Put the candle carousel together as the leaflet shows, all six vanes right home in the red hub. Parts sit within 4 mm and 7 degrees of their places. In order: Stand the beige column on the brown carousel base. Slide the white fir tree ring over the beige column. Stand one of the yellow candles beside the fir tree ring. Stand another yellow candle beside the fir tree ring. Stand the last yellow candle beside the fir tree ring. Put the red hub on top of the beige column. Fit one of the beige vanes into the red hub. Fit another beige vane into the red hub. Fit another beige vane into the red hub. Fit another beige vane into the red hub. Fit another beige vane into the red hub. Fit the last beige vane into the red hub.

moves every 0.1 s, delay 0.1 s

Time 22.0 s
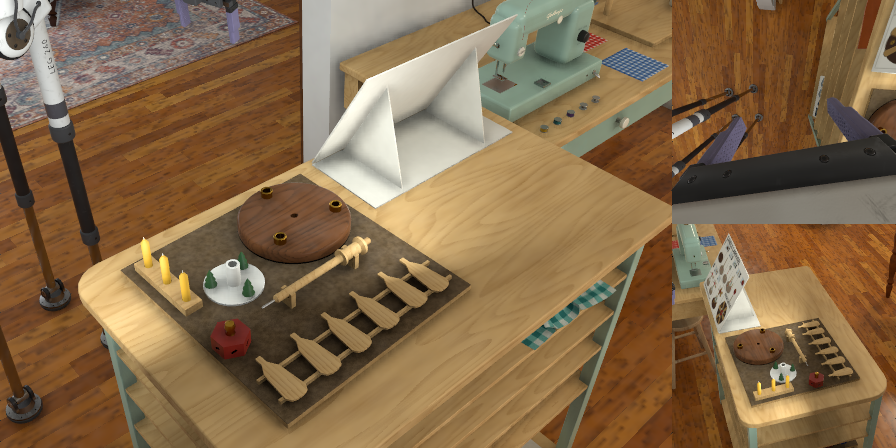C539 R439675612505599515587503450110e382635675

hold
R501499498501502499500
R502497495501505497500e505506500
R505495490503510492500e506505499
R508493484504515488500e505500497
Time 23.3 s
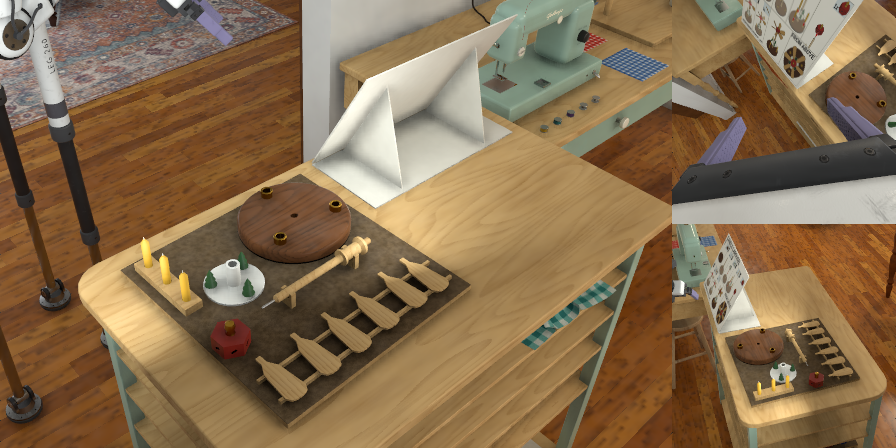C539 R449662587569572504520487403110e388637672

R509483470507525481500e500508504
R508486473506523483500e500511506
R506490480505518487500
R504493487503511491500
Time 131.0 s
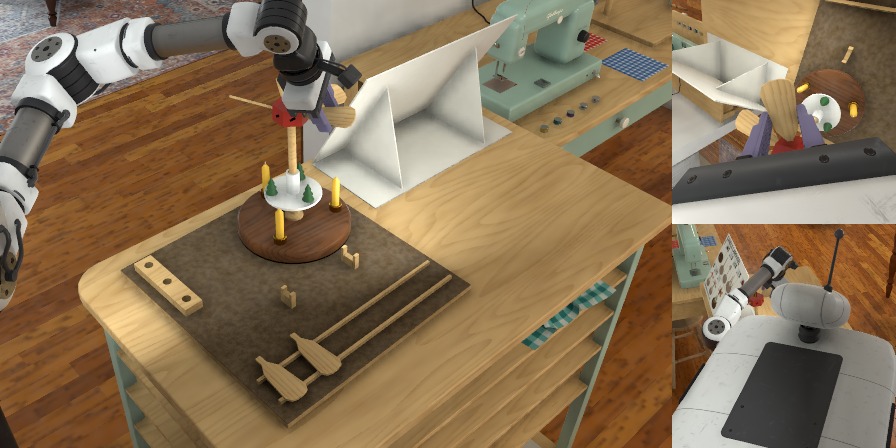C539 R499669525528588539481545413034e397646518

R501499503501494500500
hold
R500500499500500500500
hold
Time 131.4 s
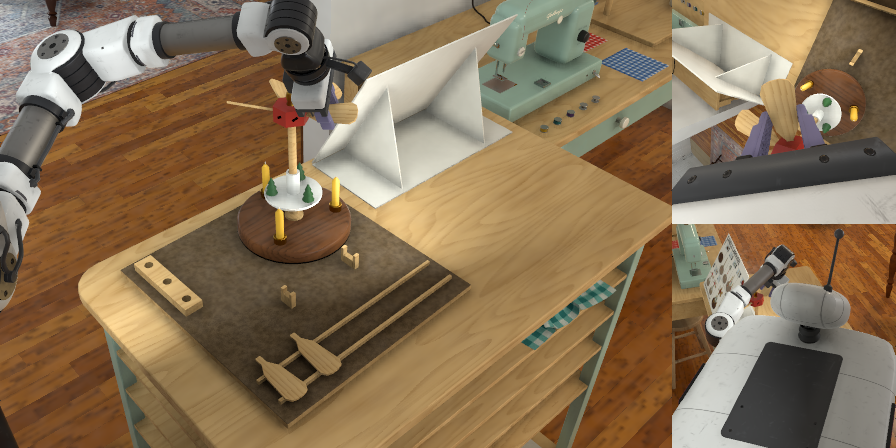C539 R500669526525588542488545412034e400644517

R500500500
R500500500500500500512
hold
hold
hold
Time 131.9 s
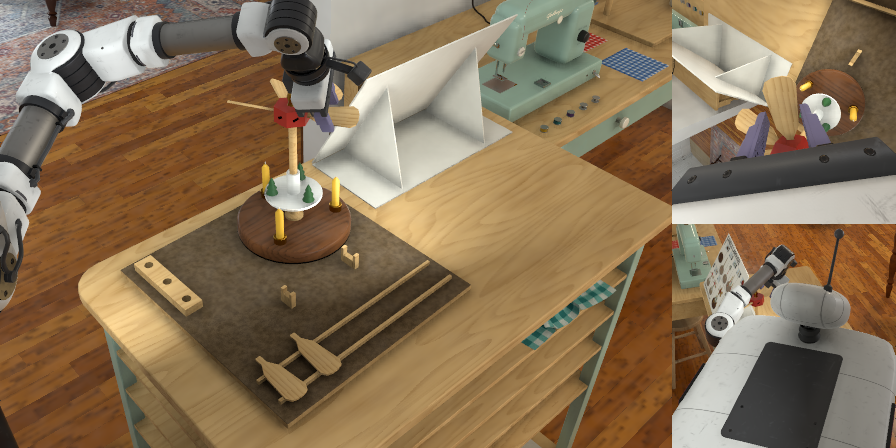C539 R500669526525588541488545412046e400644517

hold
hold
R499496498
R498493495
R496492488499502501503
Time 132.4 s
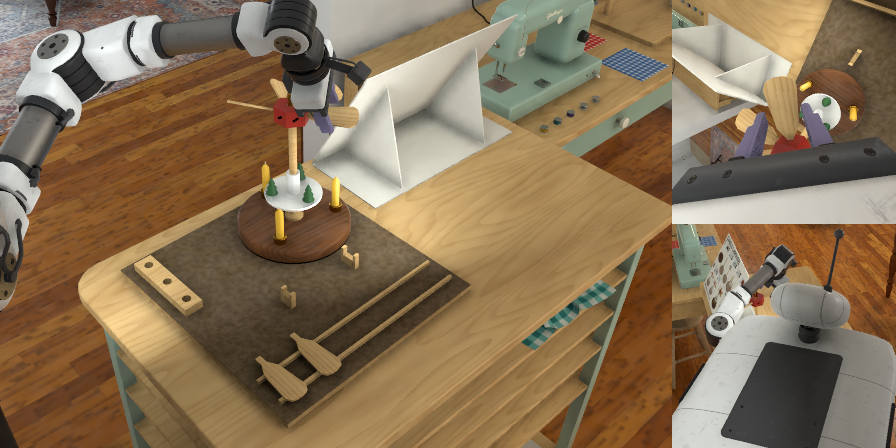C539 R500668526525588541488545412046e400643517

R495496480498504502500
R496506468497506504500
R497519458495509506500
R498530451493511507500
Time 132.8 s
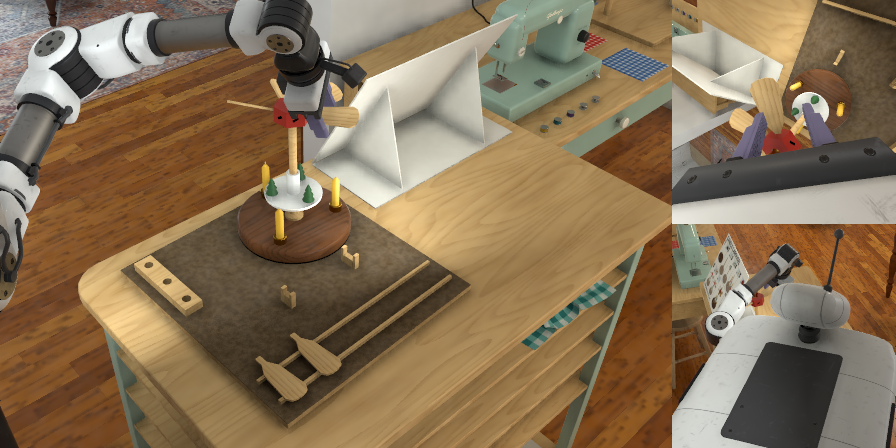C539 R498667517524589538482543411049e400642517

R498537450493512508500
R499539449493512508500
R499539448493512508500e515507498
R498539449492512508500e516505497
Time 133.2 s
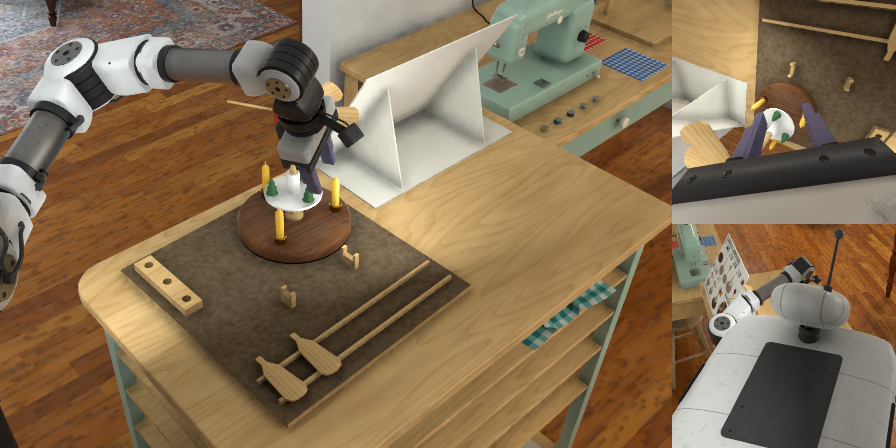C539 R497682496519595526463531413049e405648517

R498538449492512507500
R498539449492512507500
R498540449493512508500
R498539450493512508500
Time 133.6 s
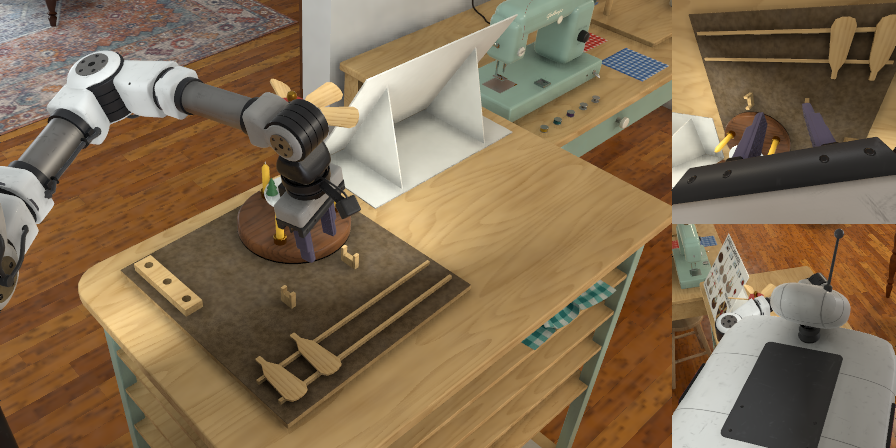C539 R496699474512598513445517418049e413653516

R498539452493512507500
R498536461494510506500
R499530472496507504500
R500521484498504502500
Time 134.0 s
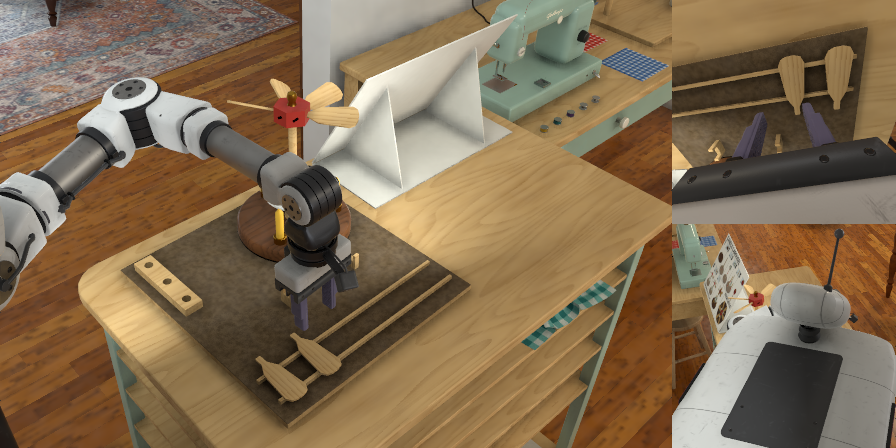C539 R495715454502600502431503428049e425662512

R499513493
R499506498499500500500
R500502500
hold
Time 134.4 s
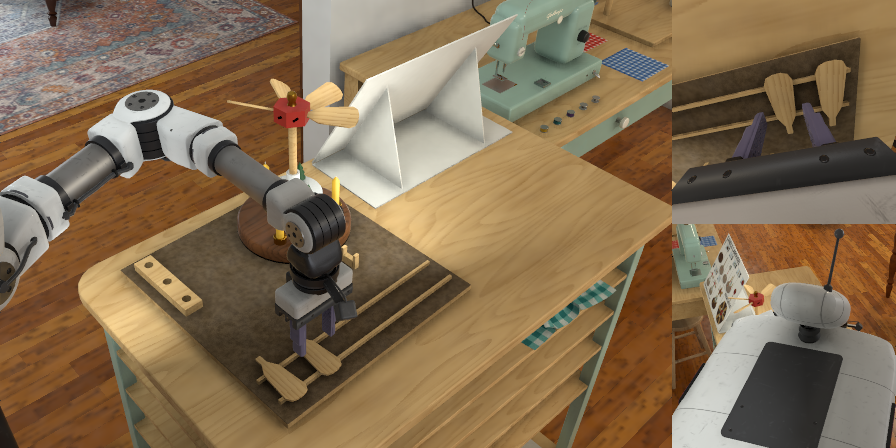C539 R495722450500600500428500431049e428665511

hold
R500504500
R500508500
R500514500
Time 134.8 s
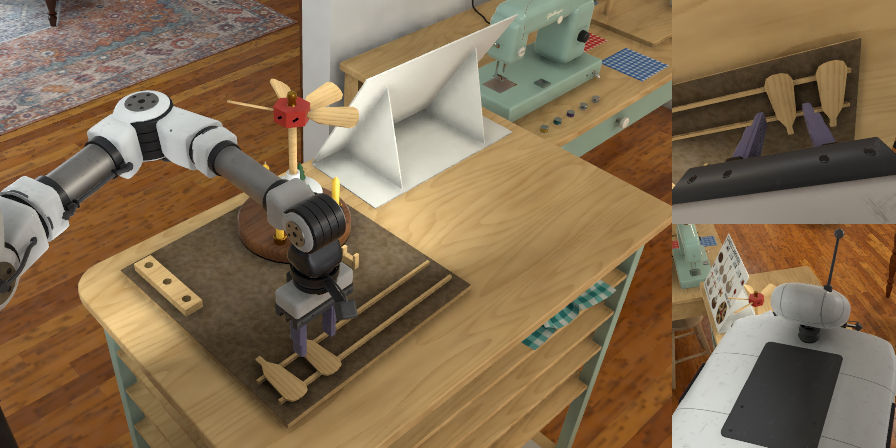C539 R495722450500600500428500430049e427666512

R500518500
R500515500
R500509500
R500504500
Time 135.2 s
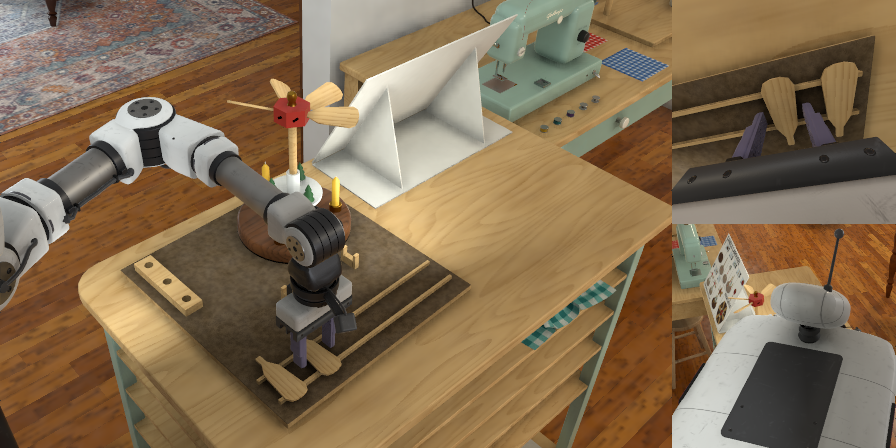C539 R495729450500600500428500430049e428669512

hold
hold
R500500500500501500460
R500500500500501500460
R500500500500500500460
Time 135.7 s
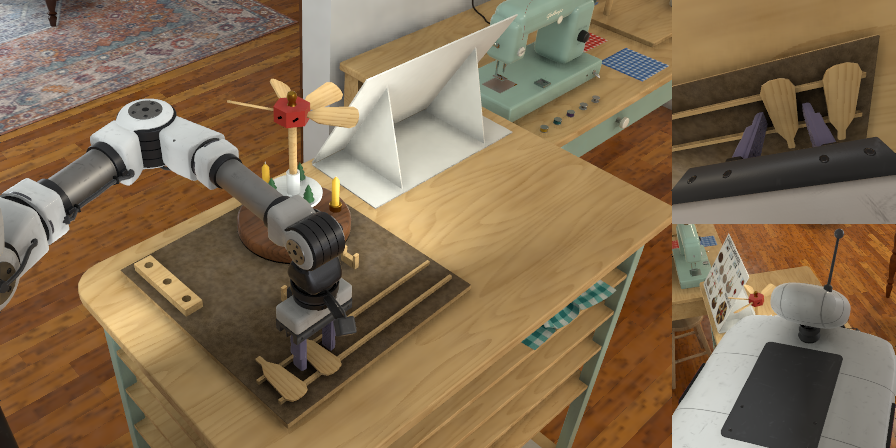C539 R495730450500600500428500431049e428669512

hold
R500500500500500500465
hold
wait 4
R500494501
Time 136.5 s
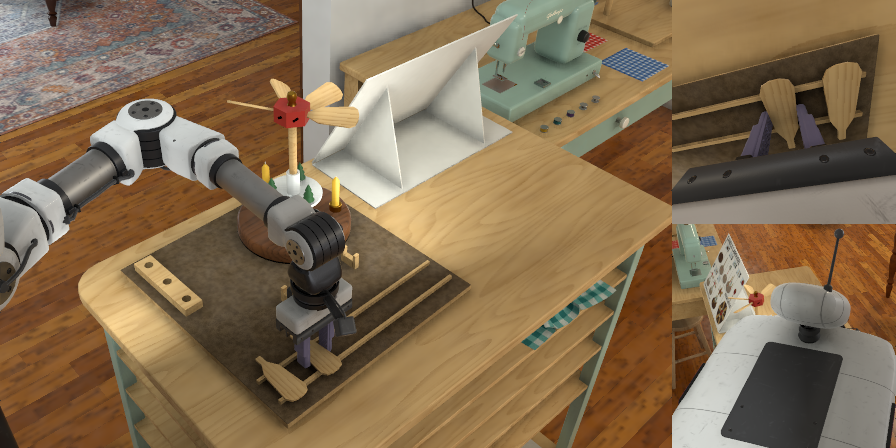C539 R495730450500600500428500431034e428669512

R500487502
R499476509500502497500
R499465518501505494500e481488509
R499456530502508492500
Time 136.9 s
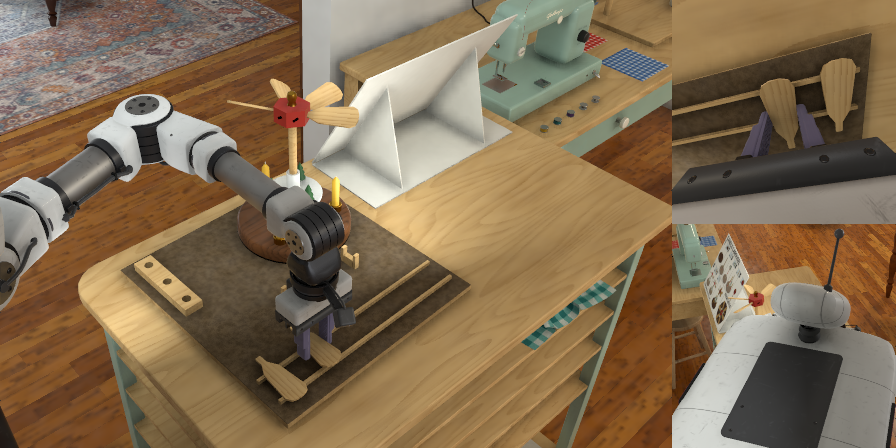C539 R495724451502600500427501432034e426666512

R498452538502510490500
R498450543503511487500
R498450546503511486500
R498451546503511487500
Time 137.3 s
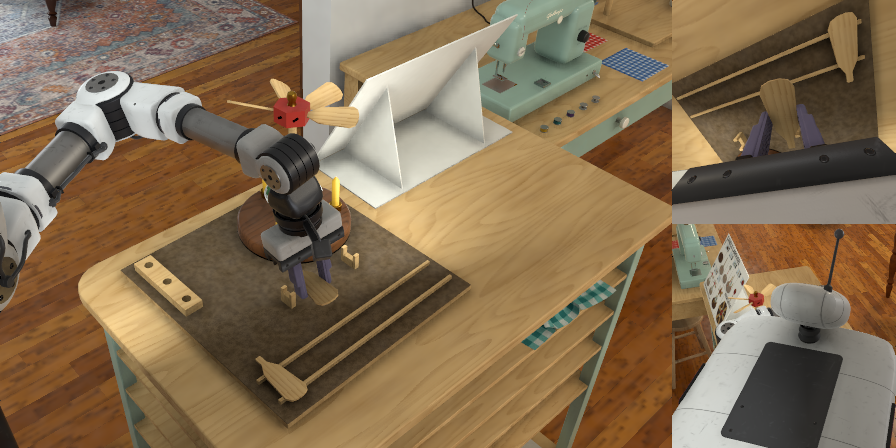C539 R494704467518598502419515443034e411660518

R498451545503511487500
R498451544503511487500
R497451545503511487500
R497458543502510488500
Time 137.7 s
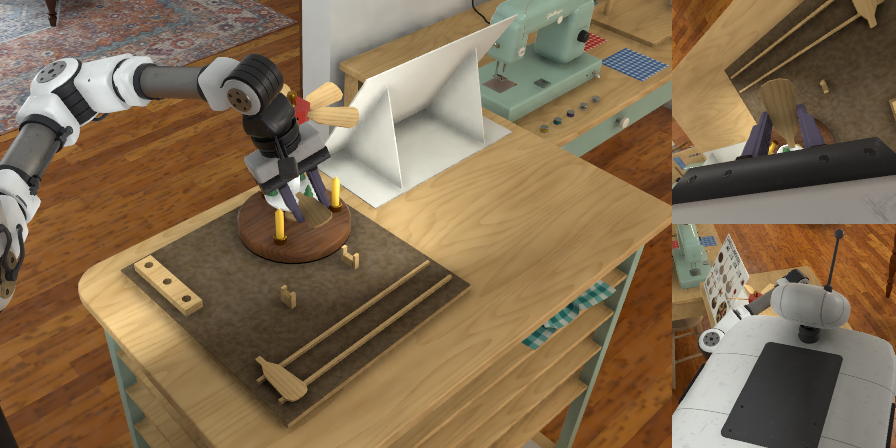C539 R493683486537593501416534458034e393658522

R496467540502508491500
R495480534502505494500
R495491528501503497500
R496498519
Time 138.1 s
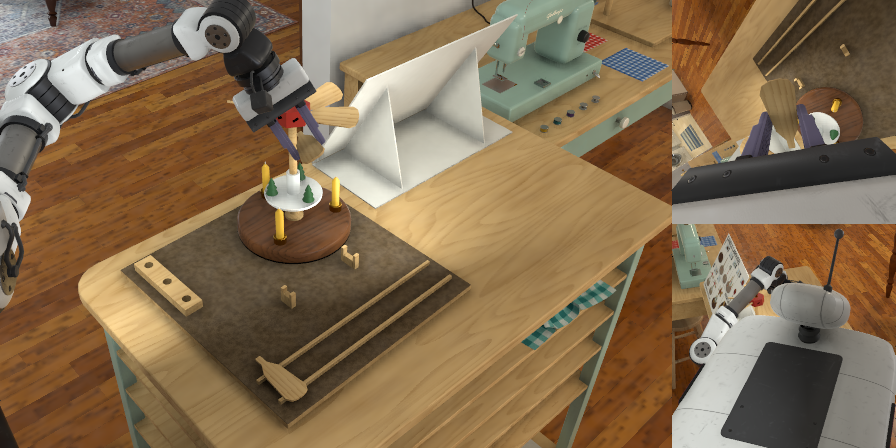C539 R491668503549587498417546469034e384659523

R497501512
hold
R500501501
hold
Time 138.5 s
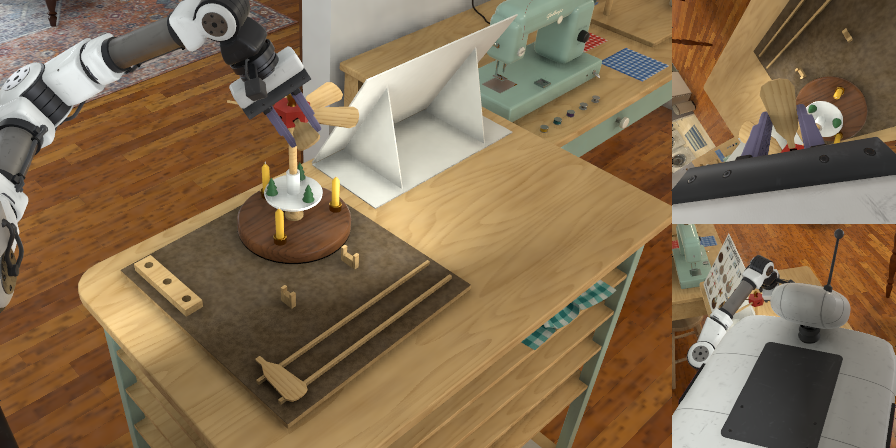C539 R490668509550587498417547470034e382661523

hold
R500500501
R500500501500499500500
R499500502
R499500502
R499500503
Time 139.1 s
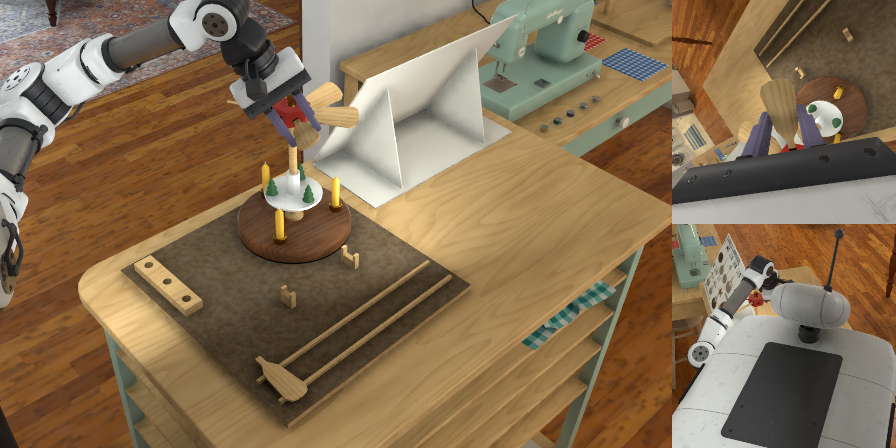C539 R490668509550587498417547469034e382661523

R499501504
R498501506
R498501507
R498501506
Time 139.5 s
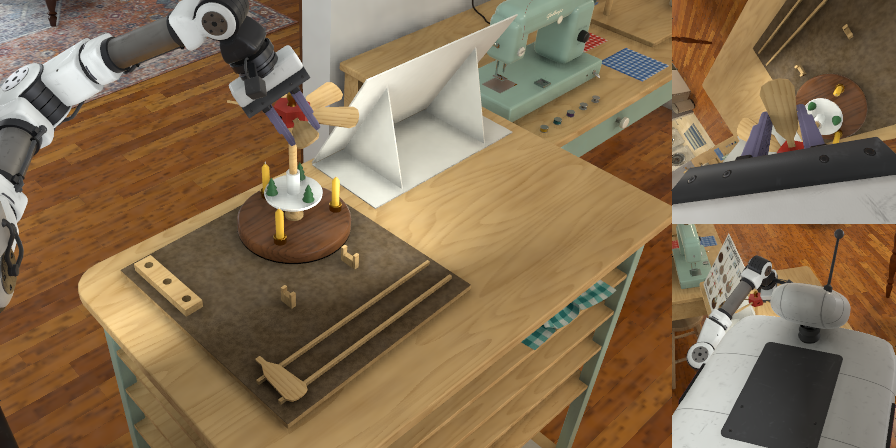C539 R490668511550587498417547469034e381661523

R499502505
R499502505
R499501504
hold
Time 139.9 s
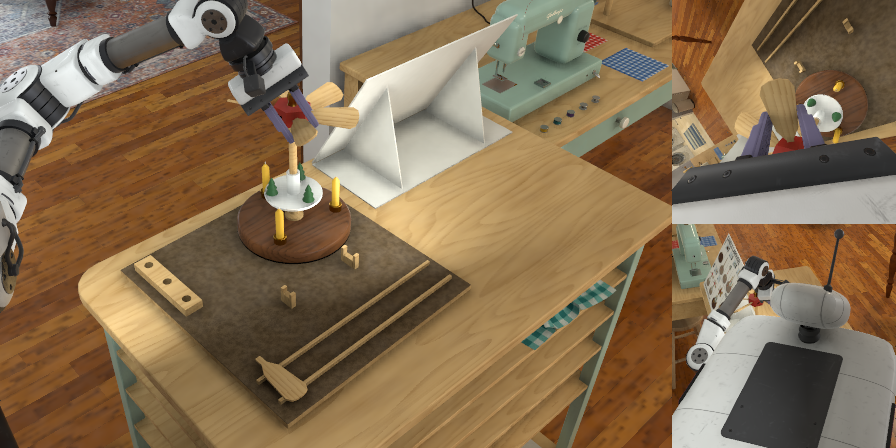C539 R489669513550587498417547469034e380662523

hold
hold
R500500500
hold
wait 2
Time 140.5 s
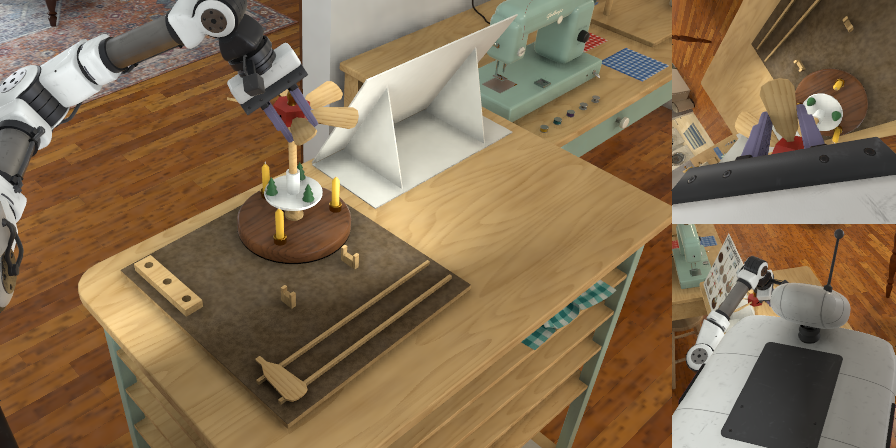C539 R489669514550587498417547469034e380662523

hold
R500501500
hold
hold
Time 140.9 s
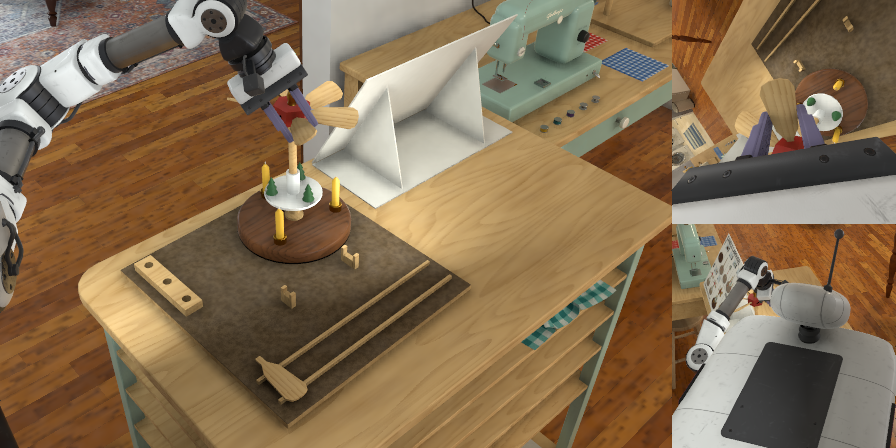C539 R489669514550587498417547469034e380662523

hold
R500500500
hold
hold
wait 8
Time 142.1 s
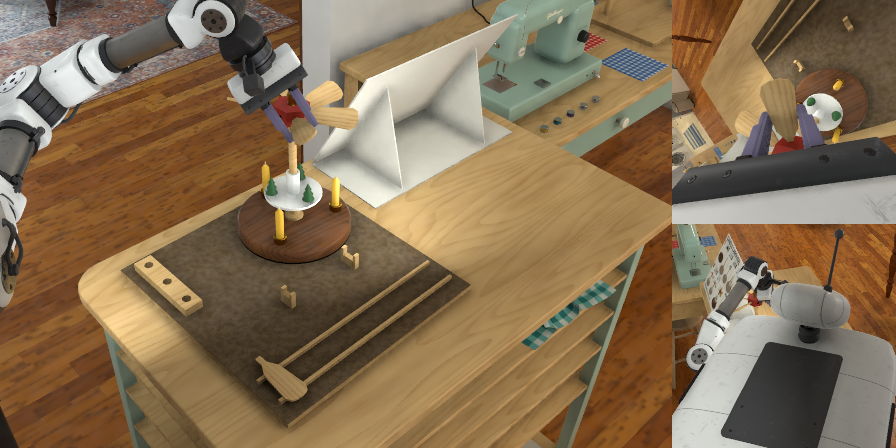C539 R489669514550587498417547469034e380662523

R500499500
hold
R500500500
hold
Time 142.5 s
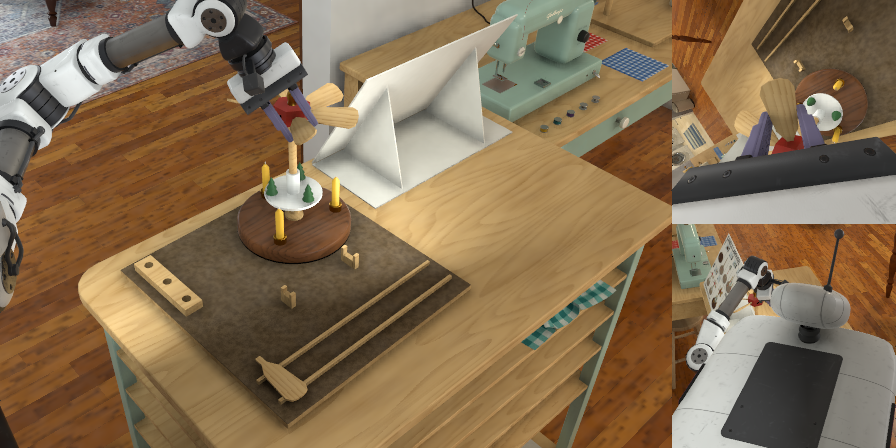C539 R489668514550587498417547469034e380662523

R500501500
hold
hold
hold
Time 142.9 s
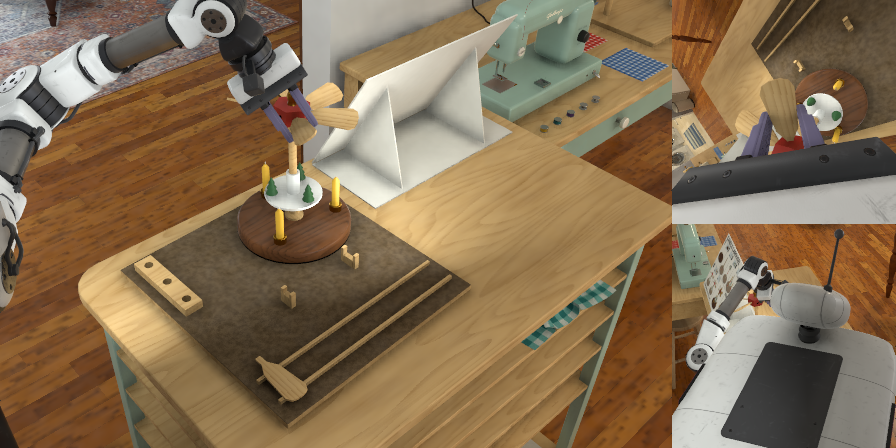C539 R489669514550587498417547469034e380662523

R502500500500496499500
R505500502500491499500
R509500504500483500500e508491499
R512500507500476500500e512486498
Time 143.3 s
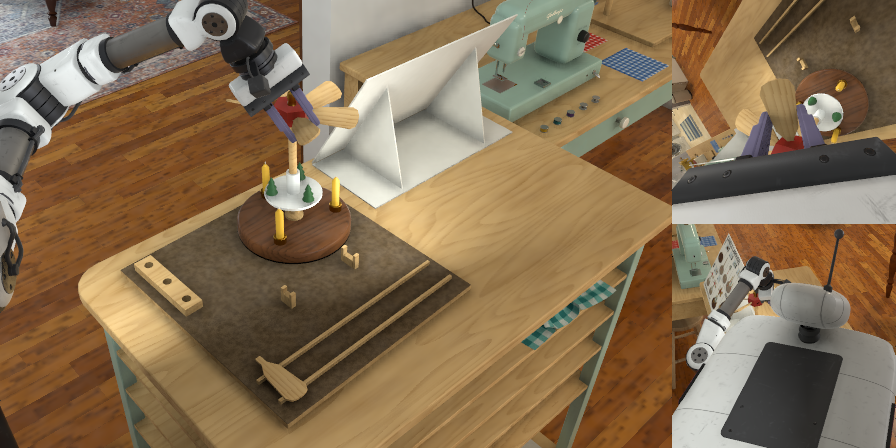C539 R490669515550586503421548462034e380661523

R514500509500470500500e514480497
R514500512500466500500e517478496
R513500514500465500500
R511500515501466500500
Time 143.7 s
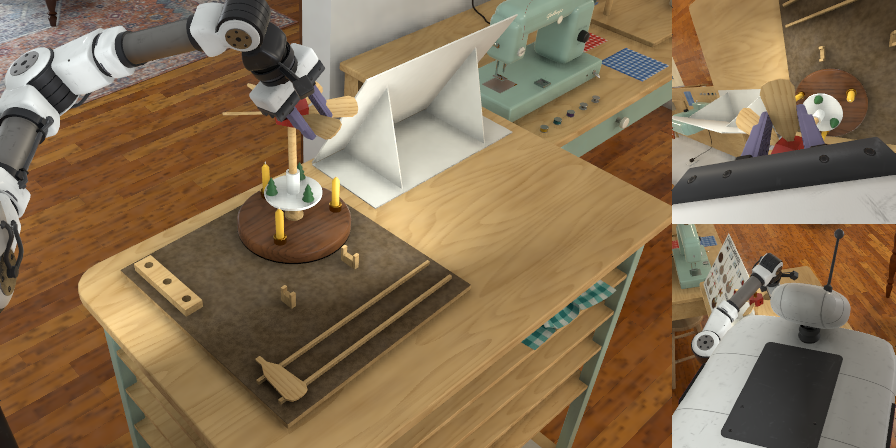C539 R496669519544587525446547430034e387653521

R509500515501468500500
R507500514500472499500
R504500511500480499500
R501500507500488500500
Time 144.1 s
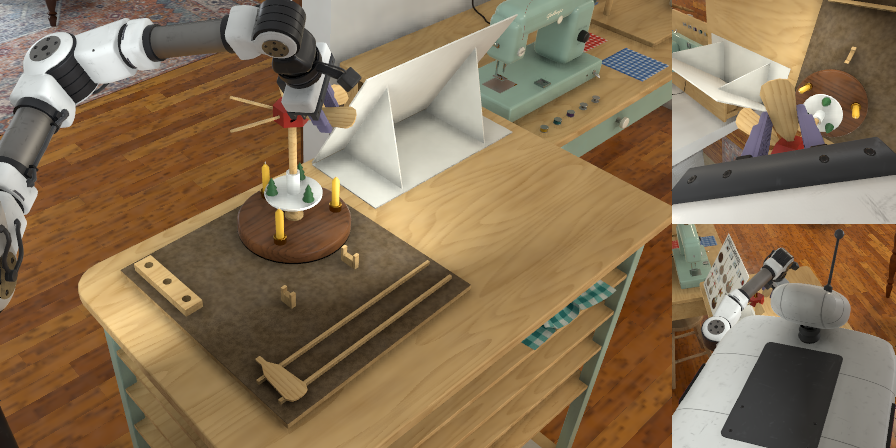C539 R500669525529586541481547414034e396645518

R501500503500494500500
R500500501
hold
hold
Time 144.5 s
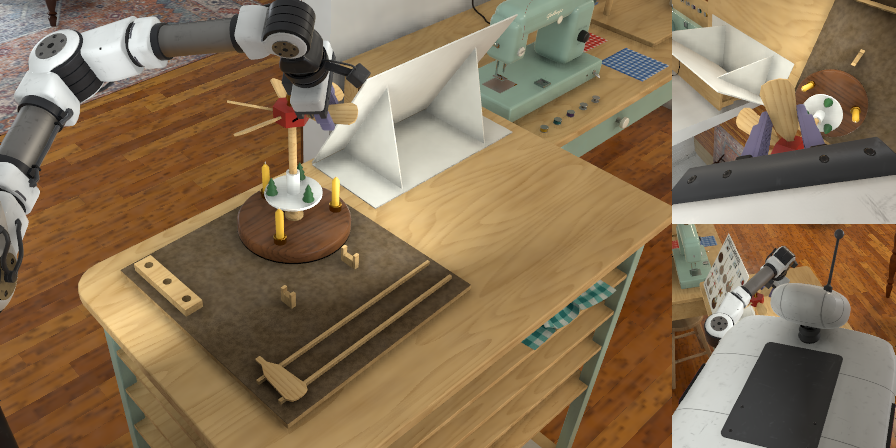C539 R500669526526586543488547413034e399644517

hold
R500500500500500500512
hold
hold
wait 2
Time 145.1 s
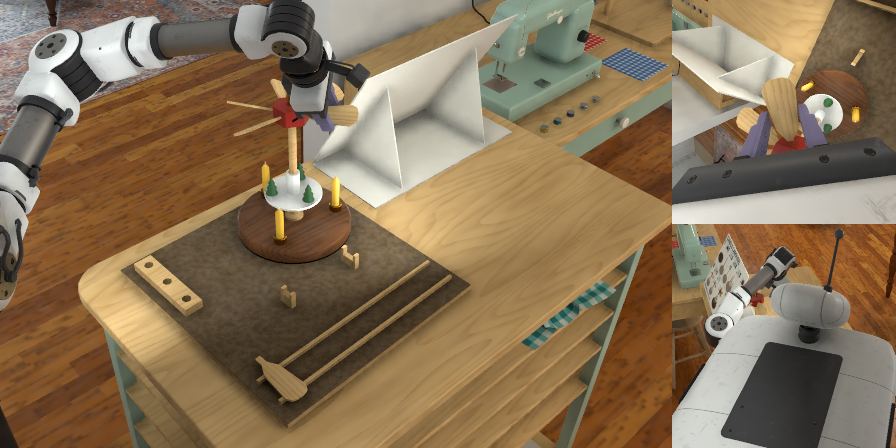C539 R500669526526586543488547413045e399644517

hold
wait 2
R499496497
R497492493500501500503
R494492484499502501500
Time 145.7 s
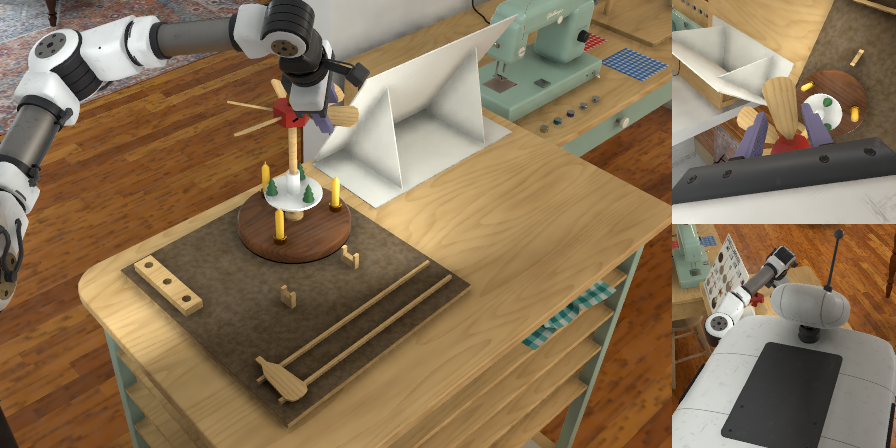C539 R500668525526586543488547413046e399643517

R492496475497503503500
R492508462496506505500
R491522451495509506500
R490532444493511507500
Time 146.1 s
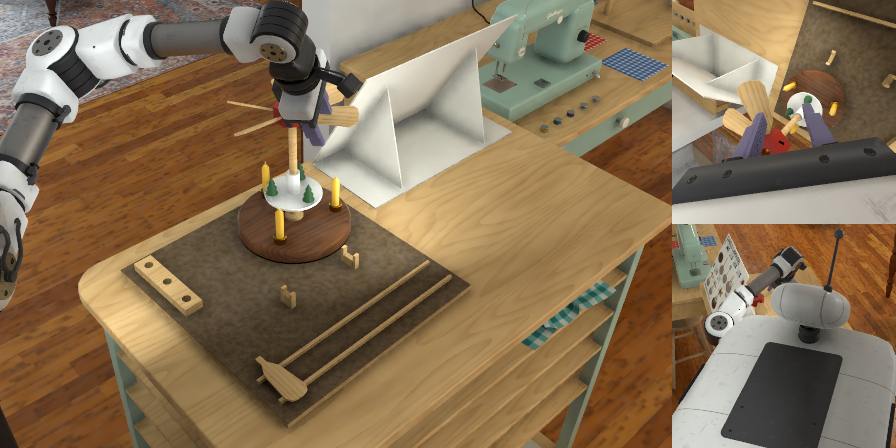C539 R496669512525589538479543412049e399642517

R490537442492512508500e512518503
R490539441492512508500e513513501
R490539441492512508500e513501497
R490538441493512508500e516502497
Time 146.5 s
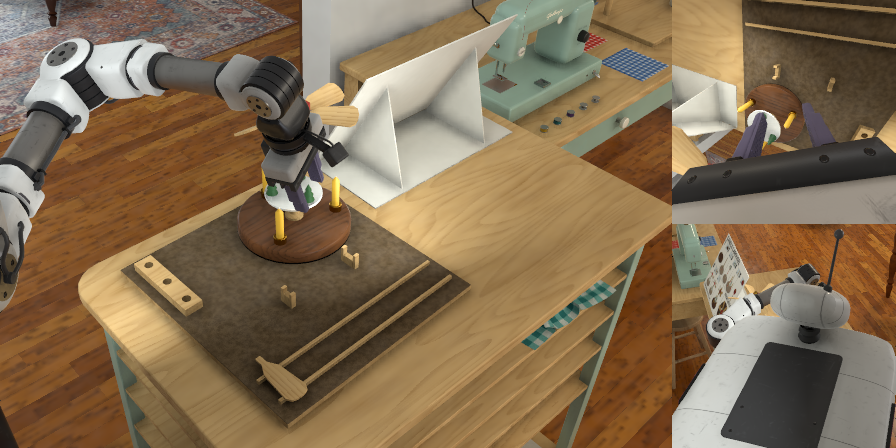C539 R492684488520595525460531414049e402647518

R490537442493512508500
R490538442492512508500
R490538442492512508500
R489538442492512508500
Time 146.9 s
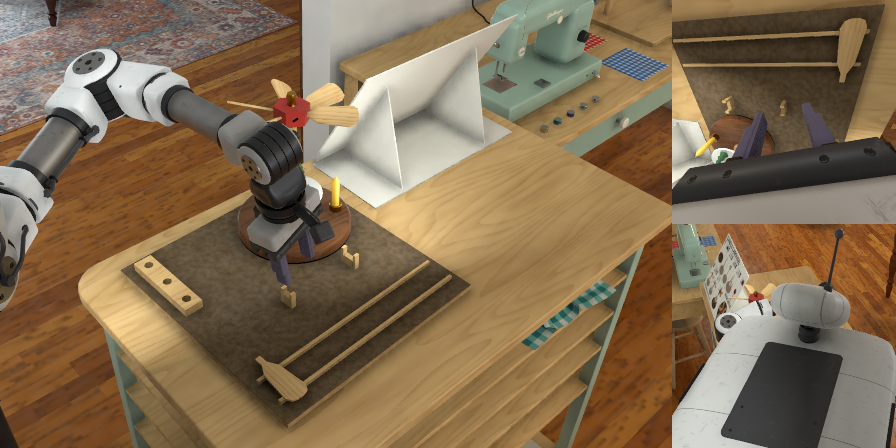C539 R487701463512599512442517420049e411651516

R490537445493511508500
R492535455494509506500
R494531466495507505500
R496523480497504503500
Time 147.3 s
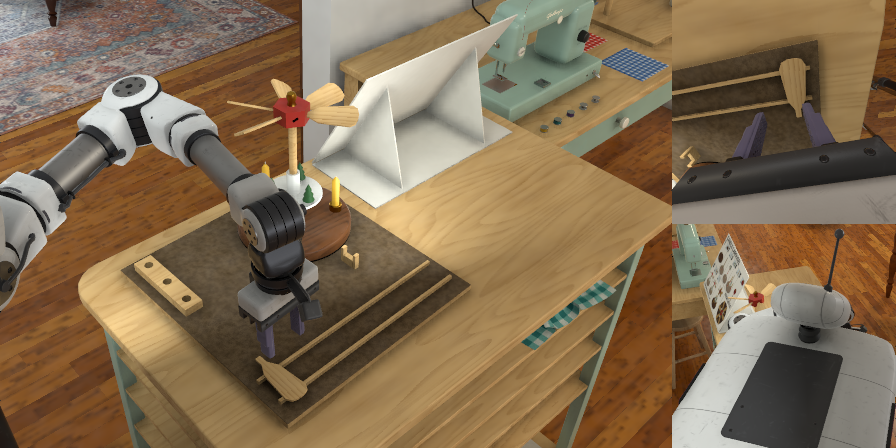C539 R483716442502600502430503429049e424659512

R498515491498502501500
R499507497
hold
hold
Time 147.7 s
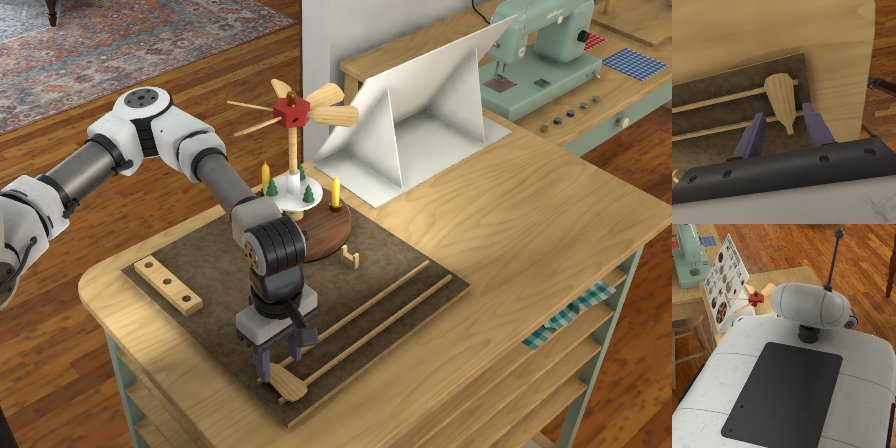C539 R482722438500600500428500431049e428664511

R500504500
R500509500
R500515500
R500517500
R500515500
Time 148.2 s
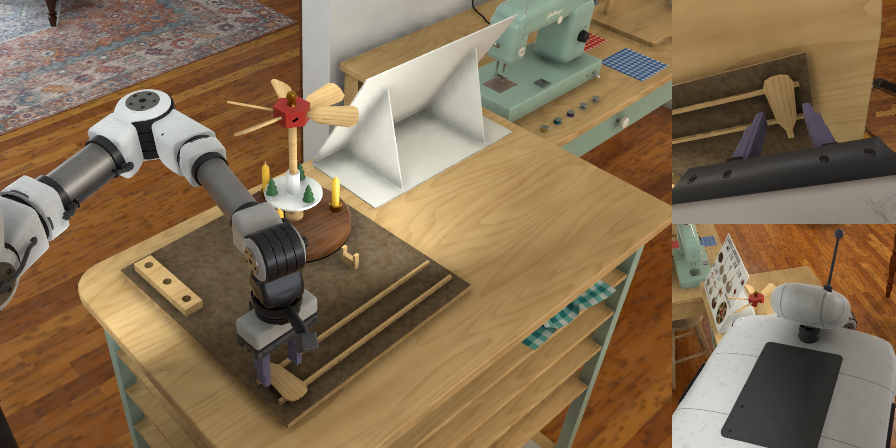C539 R482725438500600500428500431049e428665511

R500509500
R500504500
hold
hold
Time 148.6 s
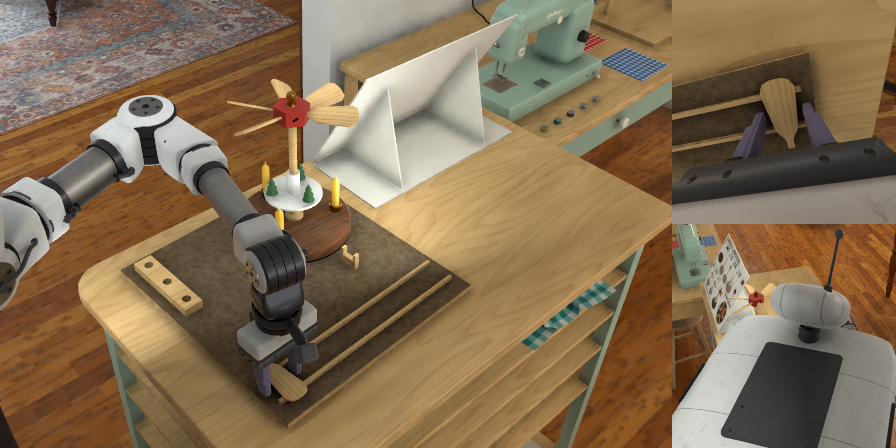C539 R482730438500600500428500431049e428667511

R500500500500500500460
R500500500500500500460
R500500500500500500460
hold
R500500500500500500460
hold
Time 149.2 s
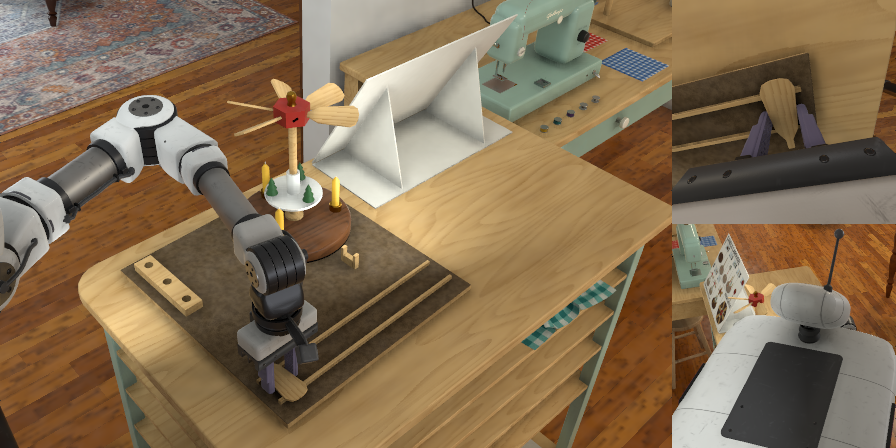C539 R482730438500600500428500431034e428667511

hold
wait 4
R500495501
R501488503
R501479509501502498500e492493504
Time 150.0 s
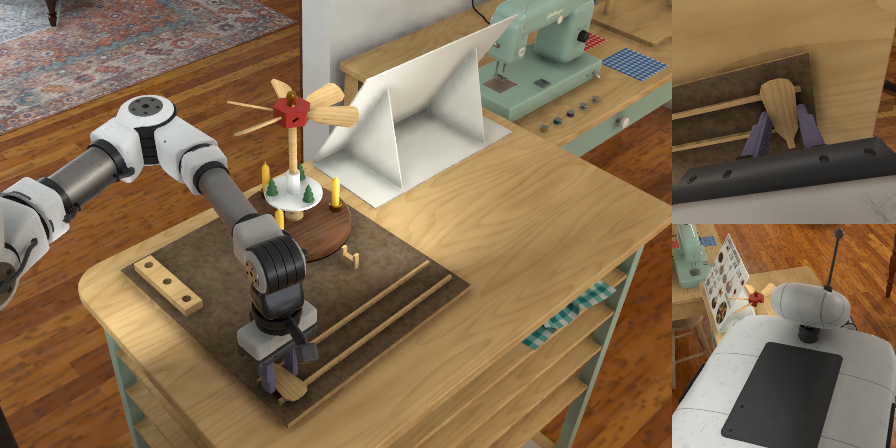C539 R482729438500600500428500431034e428667511

R502470517501504496500
R504463529501506493500
R506459539502508491500
R507457545503509489500
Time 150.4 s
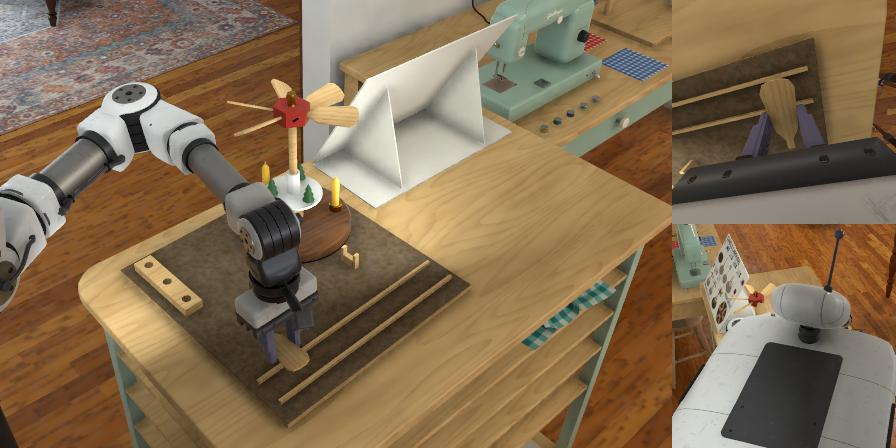C539 R483717445507600501424505435034e421662514

R508457548503510488500
R508457550503510488500
R508457550503510488500
R508457549503510488500
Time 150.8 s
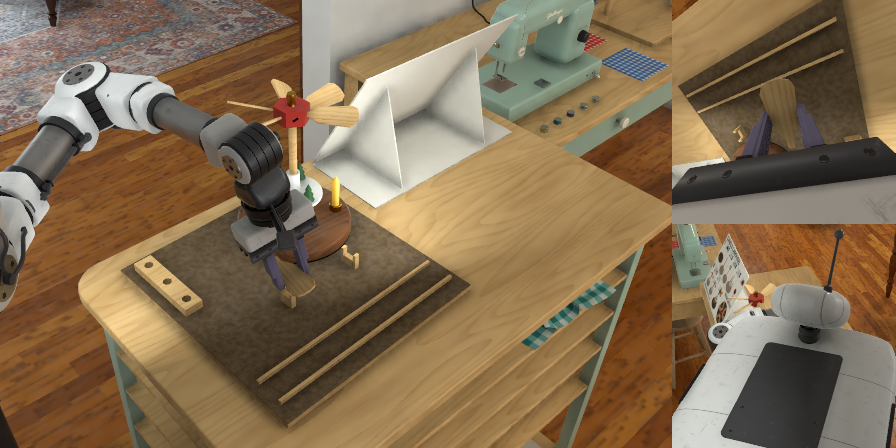C539 R486698465524597502418521447034e403658520

R508457549503510488500
R507457549503510488500
R507458548502510488500
R505465545502508490500
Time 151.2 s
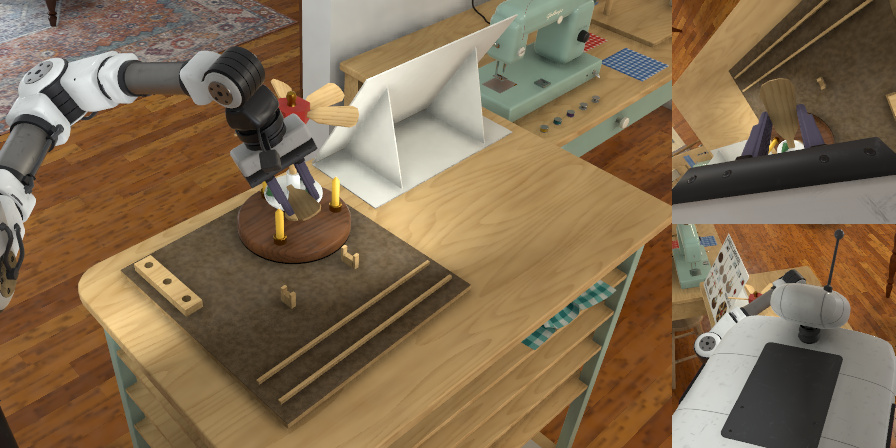C539 R490680486540591501416537461034e389658522

R502475540502506492500
R499486533502504495500
R497494526
R497499518
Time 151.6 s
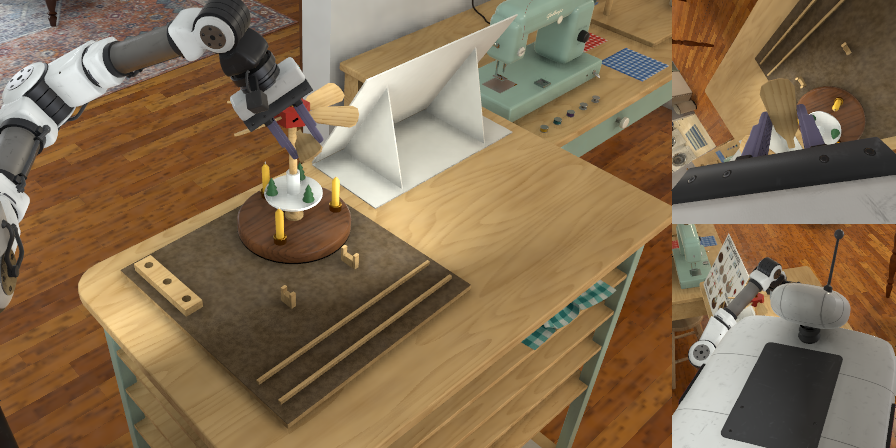C539 R491668504551586498418548470034e383661523

R498501510500500500500
hold
R500501501
hold
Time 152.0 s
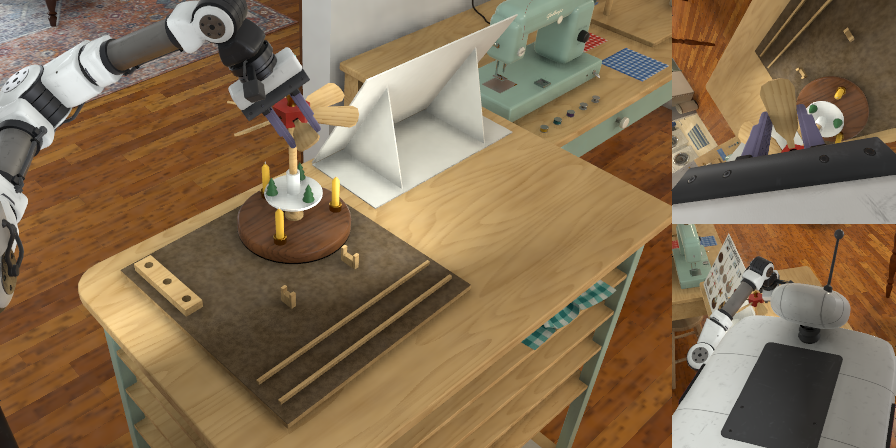C539 R490668509551586498418549470034e381662523

hold
R499500501
R499499501
R499499502
R499500502
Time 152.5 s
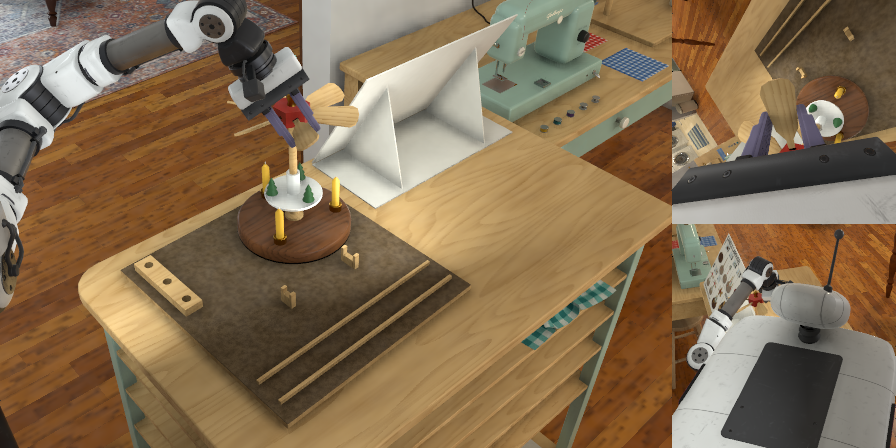C539 R490668509551586498418549470034e381662523

R499501503
R499501504
R499501506
R498501506e499506501
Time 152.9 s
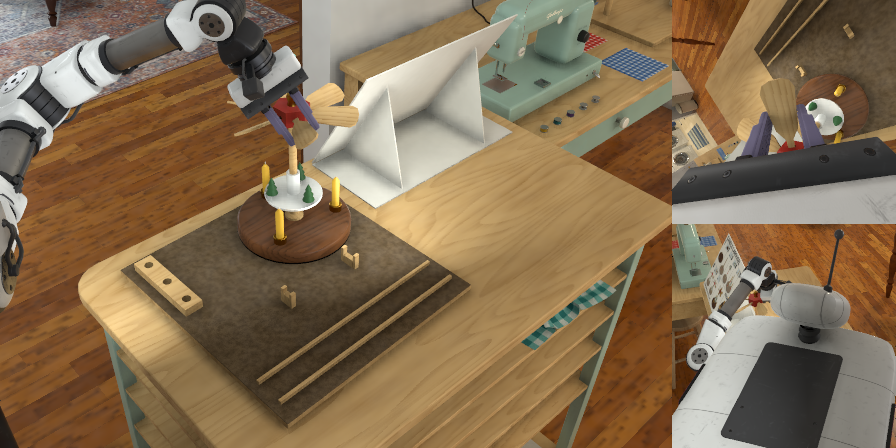C539 R489668511551586498418548470034e381662523

R498501506
R499501505
R499502505
R499501504
